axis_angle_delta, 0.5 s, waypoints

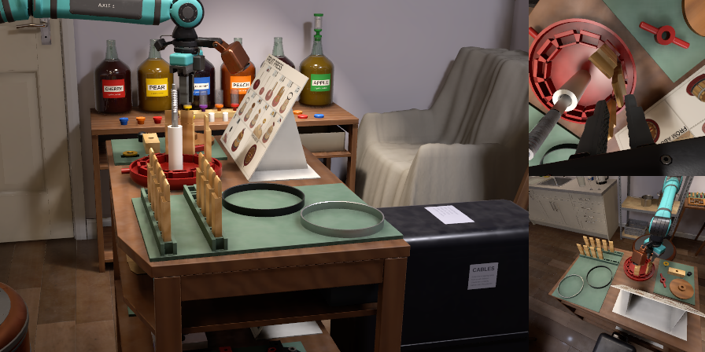R 729 -128 194, -1 0 -100, 65 76 0, 20. Camera 155 -1996 594, 37 88 -30, 92 -39 1

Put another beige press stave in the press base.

position: -4.7 -15.3 1.7; rotation: 0.00 -0.01 -1.00 25.3; gripper: 2.6
